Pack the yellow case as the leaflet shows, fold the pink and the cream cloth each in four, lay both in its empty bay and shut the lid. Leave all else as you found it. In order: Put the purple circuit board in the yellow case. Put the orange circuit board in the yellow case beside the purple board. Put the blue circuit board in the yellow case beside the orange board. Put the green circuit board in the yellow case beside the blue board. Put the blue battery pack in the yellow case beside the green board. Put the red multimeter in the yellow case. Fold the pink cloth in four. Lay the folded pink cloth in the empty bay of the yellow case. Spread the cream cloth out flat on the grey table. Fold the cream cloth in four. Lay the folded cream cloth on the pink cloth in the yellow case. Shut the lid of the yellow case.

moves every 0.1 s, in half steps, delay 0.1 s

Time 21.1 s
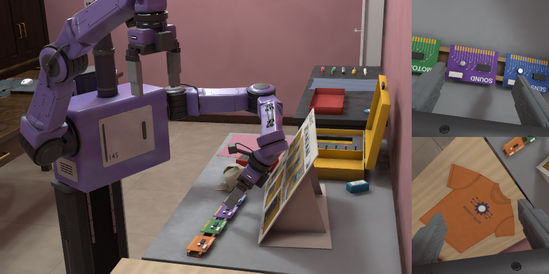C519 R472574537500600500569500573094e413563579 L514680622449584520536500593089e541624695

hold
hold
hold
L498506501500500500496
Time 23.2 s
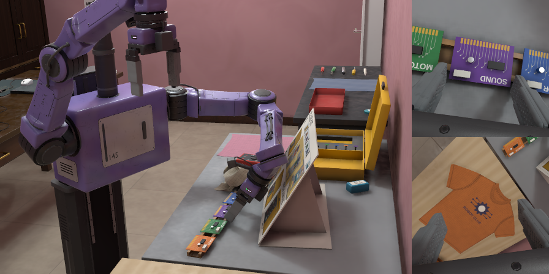C519 R472574537500600500569500573094e413563579 L513690621449584519535500594085e541628693

hold
L500502500
L500500500500500500494
hold
L500500500500500500494
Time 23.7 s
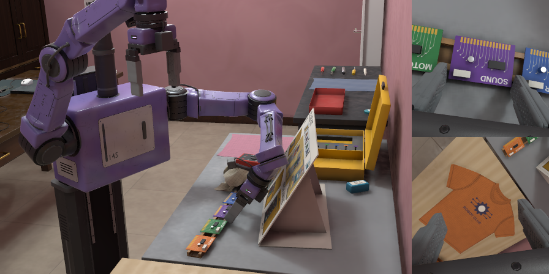C519 R472574537500600500569500573094e413563579 L513690621449584519535500594081e541629693

hold
hold
L498500501500500500494
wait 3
L500488500
L498476501
L499458504
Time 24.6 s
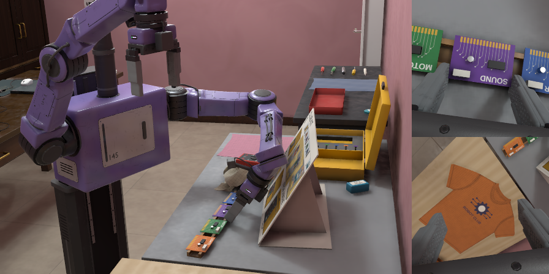C519 R472574537500600500569500573094e413563579 L512689621449584519535500594079e541628693

L501446515499500496500
L514446540497500491500e499474551
L525454567494498483500e494480582
L541466596492498477500e485484611
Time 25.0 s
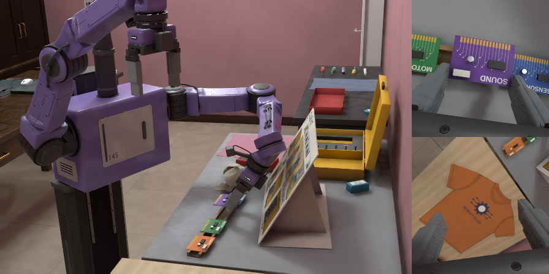C519 R472574537500600500569500573094e413563579 L514681625452586517535500594079e541624697

L551474612490498472500e473488630
L557480622492498469500e459494639
L557482624491498467500
L557480624491498467500
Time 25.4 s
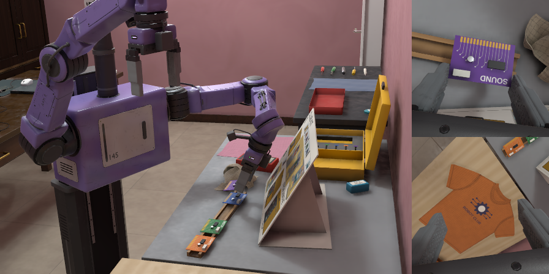C519 R472574538500600500569500573094e413563579 L522676643467594511533501594079e537622718

L557480624491498467500
L560480625491498467500
L560480625491496467500
L562480625491496467500
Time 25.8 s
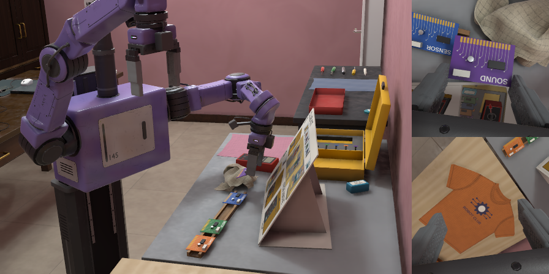C519 R472574537500600500569500573094e413563579 L533673665486599504532501595079e524624742

L563480622491496467500e380528588
L571480615491498467500
L580484610493498467500
L593486599493498467500
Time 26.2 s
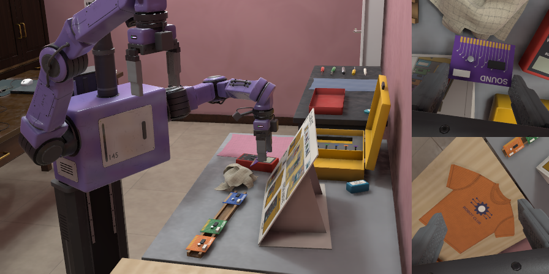C519 R472574538500600500569500573094e413563579 L544669685505600497530502595079e504629758

L604488589491496467500
L616492579491496467500
L625494574490496465500
L629494568490498465500e492544494
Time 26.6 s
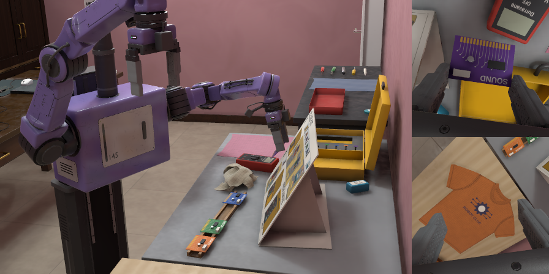C519 R472574538500600500569500572094e413563579 L562668700524597491529502596079e493635762

L631494567490498465500e504542488
L632494565490498465500
L632494565490496465500
L632492565490496465500
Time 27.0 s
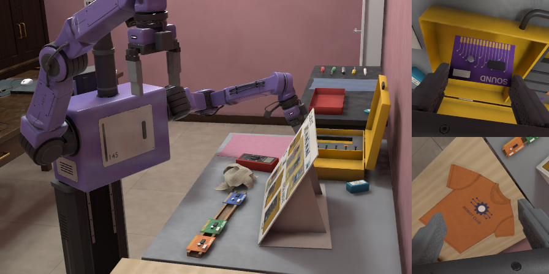C519 R472574538500600500569500572094e413563579 L585667711542589485528503596079e493642761

L633492567490496465500
L631492567490496465500e530512483
L627492569490496463500e533514480
L621494569489496462500e530514481
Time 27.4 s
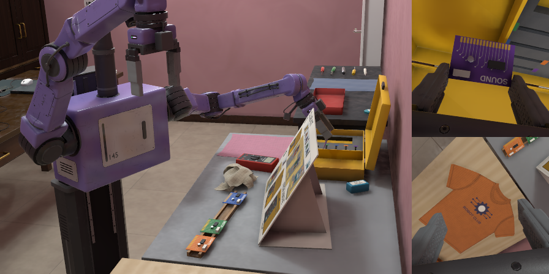C519 R472574537500600500569500572094e413563579 L607665722559579481526504596079e497644758

L612496567488496460500e528512482
L598504564489496462500e521516482
L582512554490496465500
L560528539493496475500
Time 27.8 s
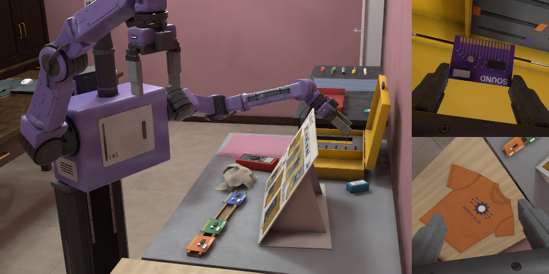C519 R472574538500600500569500573094e413563579 L626665732575562476526506596079e502646755

L539538521497498484500
L522538509
L511530502501500496500
L506516500
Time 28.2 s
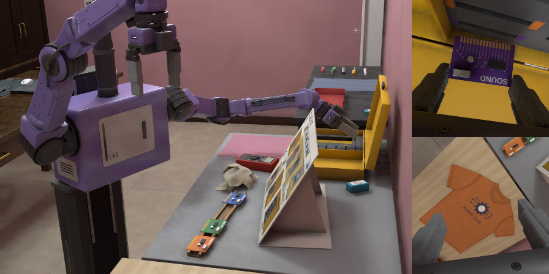C519 R472574538500600500569500573094e413563579 L633671736580555476525506597079e505648753

hold
L500502500
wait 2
L495500498
L492500496500502500500
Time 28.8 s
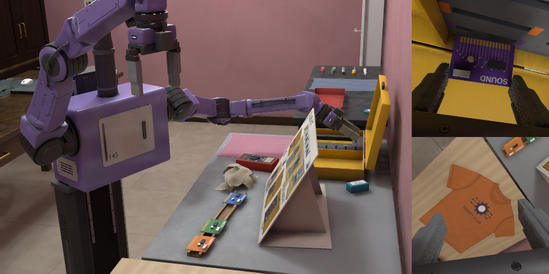C519 R472574538500600500569500573094e413563579 L633673736581554476525505597079e505648753

L492502496
L497504497
L497508499
L500510500
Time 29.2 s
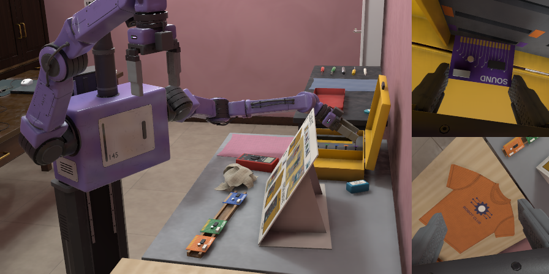C519 R472574538500600500569500573094e413563579 L632673735580554475526505596079e504649753

L501510504
L502508506502500499500
L501508502506500498500
L497510497511500496500
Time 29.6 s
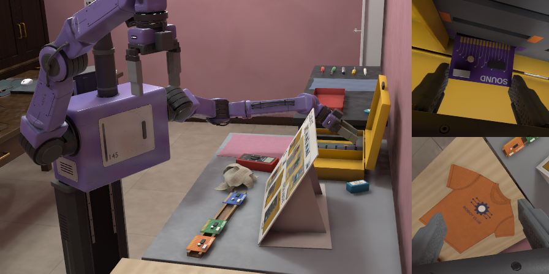C519 R472574537500600500569500573094e413563579 L633675736580554475526505596079e504649753

L496514495
L497516497508500497500
L499516496
L499512498503500501500
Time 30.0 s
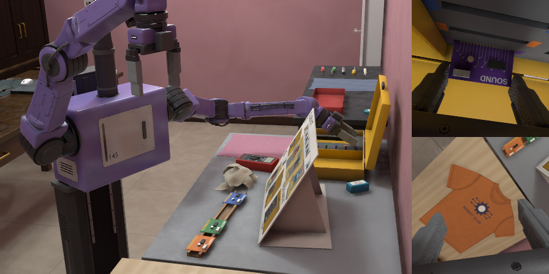C519 R472574537500600500569500572094e413563579 L632677735582553478526500597079e504649753

L499508498
Le501508496
hold
hold
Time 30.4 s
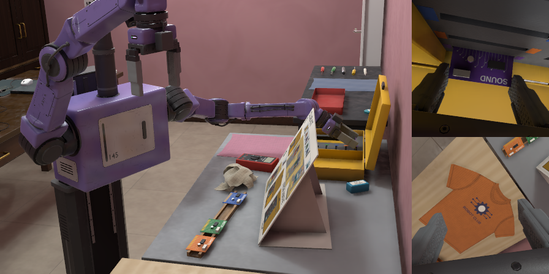C519 R472574537500600500569500573094e413563579 L632679735581554479526499597079e504650753

hold
L500500500500500500510
L500500500500500500507
hold
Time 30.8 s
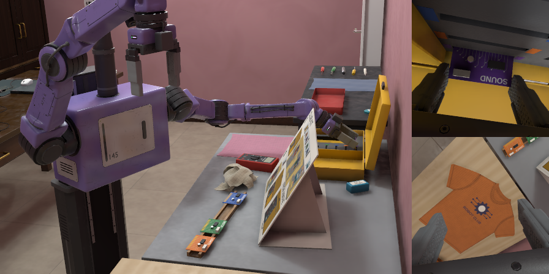C519 R472574537500600500569500573094e413563579 L632679735582554479526498597081e504650753

hold
L497496499
L492486501
L486472503
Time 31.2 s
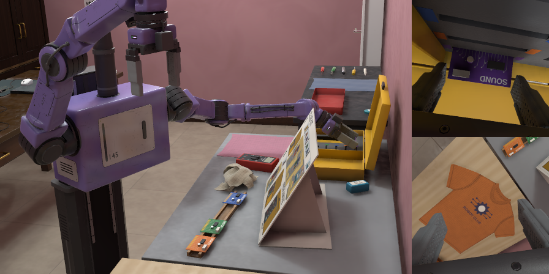C519 R472574538500600500569500573094e413563579 L632679735582554479526498597086e504650753

L471452502499500503500
L453438497500500506500
L424448482505502515500
L404464465509502526500e455498522
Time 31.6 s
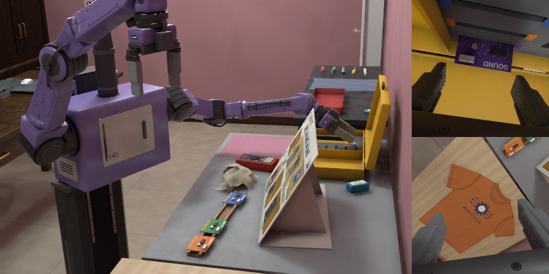C519 R472574538500600500569500572094e413563579 L628672735581555479526499597086e500650755

L388482450512502534500
L381490442511500538500
L375496437512502540500
L372498436512502542500e475470519
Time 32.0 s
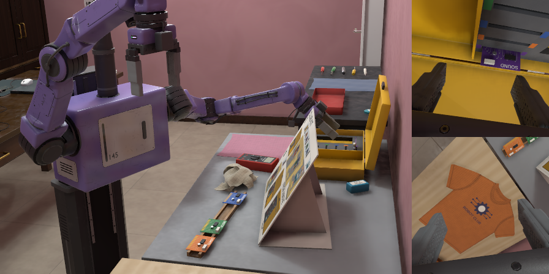C519 R472574538500600500569500572094e413563579 L610667728570569482527498596086e492649759

L372498436512502542500e482468517
L372498436512502542500e490464514
L370498437512502542500e498460511
L372496436512502542500e505456509
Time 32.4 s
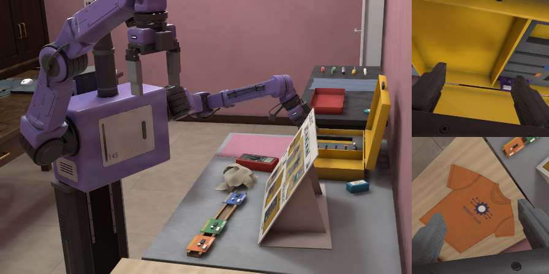C519 R472574538500600500569500573094e413563579 L588667717552585487528498596086e488644762

L375498433512502542500e516450505
L382498426512502540500e526448502
L391502417511502538500e544448493
L401504409510502537500
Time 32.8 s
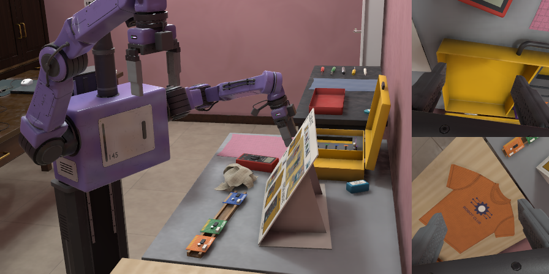C519 R472574538500600500569500572094e413563579 L566666706530595493529497596086e489636763

L413508399510502535500
L423512391508502531500
L431514384508502529500
L437516378507502527500
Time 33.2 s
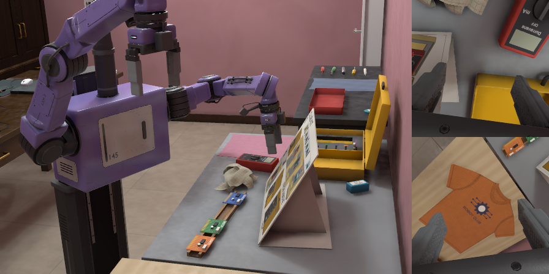C519 R472574538500600500569500572094e413563579 L551667689511599499531497595086e501628760

L439516377507500525500
L441516377507500525500
L441514377507500525500
L440514375507502525500
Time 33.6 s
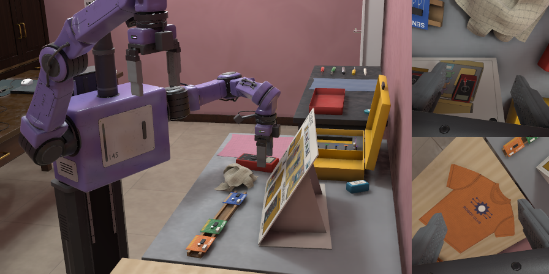C519 R472574537500600500569500573094e413563579 L540670669496600504532497595086e519624747

L440514375507502525500
L440514375507502525500
L441512377507500525500
L441512377506500523500e545502366
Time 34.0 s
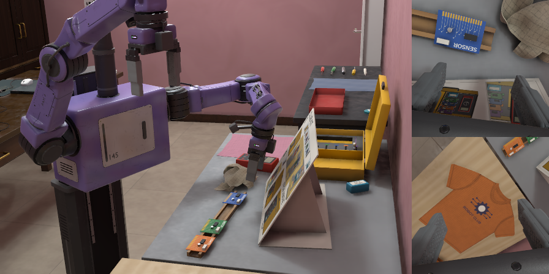C519 R472574537500600500569500573094e413563579 L530672647481598509533497594086e534622726

L443512376506500523500e534508366
L442512374506500523500e523512363
L442512374507500525500e510512363
L440512375507500525500e500514365
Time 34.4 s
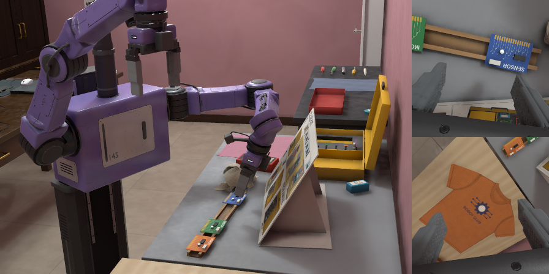C519 R472574537500600500569500573094e413563579 L520674626467593514534498594086e541622702

L441514377504500524500e488518365
L443512376504500524500e477520366
L443512376506500523500e465522366
L442512374506500523500e451522363
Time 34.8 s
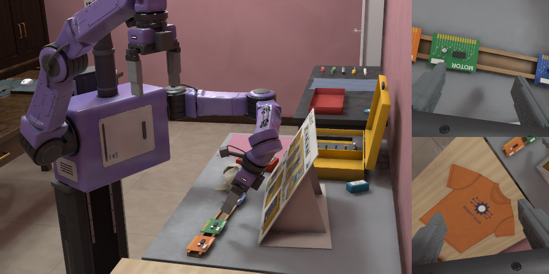C519 R472574537500600500569500572094e413563579 L509677605454587518534498594086e539625679

L443512376506500523500e438522367
L447512381504500524500e426520371
L456508403502498518500e431518397
L468506431502498512500
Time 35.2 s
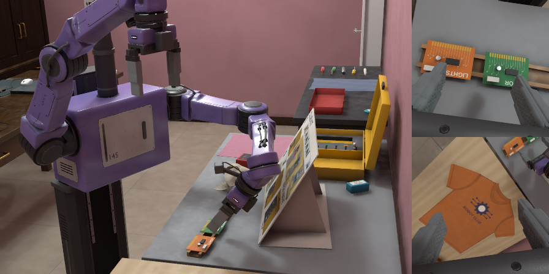C519 R472574537500600500569500572094e413563579 L499678584442578523535499594086e529629655

L482502460500498506500
hold
hold
hold
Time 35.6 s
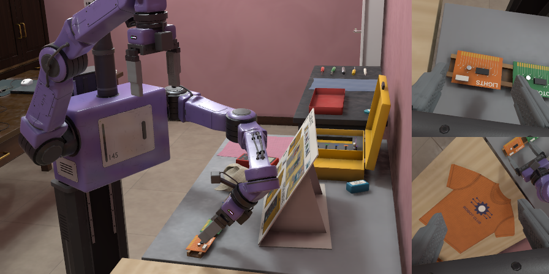C519 R472574537500600500569500572094e413563579 L495679575437574524535500594086e521630645

hold
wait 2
L500506500
L500516500
L499530503
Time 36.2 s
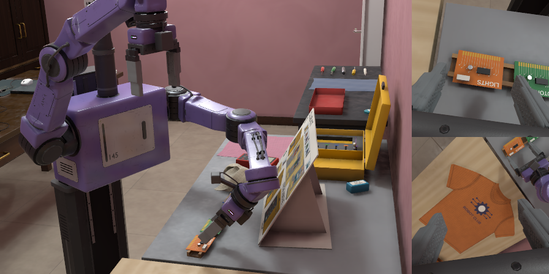C519 R472574537500600500569500573094e413563579 L495680575437574523535500594086e521630645

L499540503500502500500
L498544501
L496542501
L496532501
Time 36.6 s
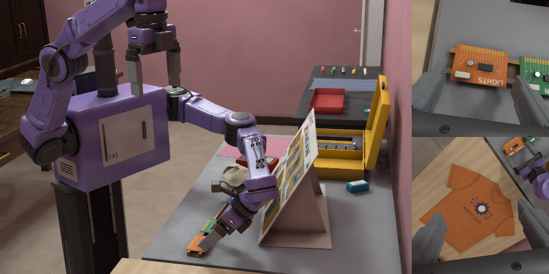C519 R472574537500600500569500572094e413563579 L495686575437574523535500594086e521633645

L498520501
hold
L500504500
hold
